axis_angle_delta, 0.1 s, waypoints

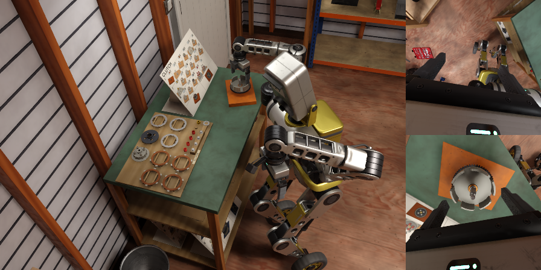R 52 -603 130, 1 0 -100, -30 95 0, 110. L 283 288 466, 0 0 -100, 0 -100 0, 110. Base. Camera 621 937 1527, -13 -65 -75, -95 31 -10

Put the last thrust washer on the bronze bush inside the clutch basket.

right position: 0.0 0.0 1.5; rotation: 0.56 0.82 0.07 0.2
left position: 0.0 -0.1 0.0
base: 0.0 0.0 0.0
